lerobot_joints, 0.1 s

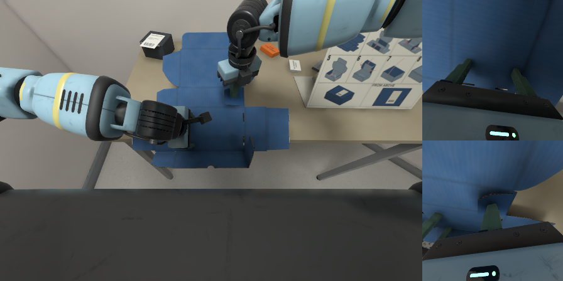R joints 141 16 -118 86 -73 69 39, 570 -78 94, 8 -1 -100, 39 -92 4, 0. L joints 122 33 -107 128 -130 70 12, 459 70 27, 44 -19 -88, -89 1 -45, 89. Torso joints 343. Base. Head 0 62. Camera 198 0 445, 47 0 -88, 0 -100 0
{"right_j1.pos": 140.9, "right_j2.pos": 16.4, "right_j3.pos": -117.6, "right_j4.pos": 85.6, "right_j5.pos": -73.0, "right_j6.pos": 69.0, "right_j7.pos": 39.2, "right_grip.pos": 0, "left_j1.pos": 121.7, "left_j2.pos": 32.7, "left_j3.pos": -107.3, "left_j4.pos": 127.6, "left_j5.pos": -129.6, "left_j6.pos": 69.7, "left_j7.pos": 11.5, "left_grip.pos": 81, "t1.pos": 343.2, "forward.pos": 0.0, "left.pos": 0.0, "turn_left.pos": 0.0, "pan.pos": 0.0, "tilt.pos": 62.0}

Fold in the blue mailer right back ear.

{"right_j1.pos": 139.0, "right_j2.pos": 14.7, "right_j3.pos": -117.6, "right_j4.pos": 81.9, "right_j5.pos": -71.8, "right_j6.pos": 69.5, "right_j7.pos": 40.3, "right_grip.pos": 0, "left_j1.pos": 121.0, "left_j2.pos": 32.6, "left_j3.pos": -107.9, "left_j4.pos": 127.1, "left_j5.pos": -131.6, "left_j6.pos": 69.5, "left_j7.pos": 12.0, "left_grip.pos": 81, "t1.pos": 342.9, "forward.pos": -0.1, "left.pos": 0.0, "turn_left.pos": 0.0, "pan.pos": -0.1, "tilt.pos": 61.9}
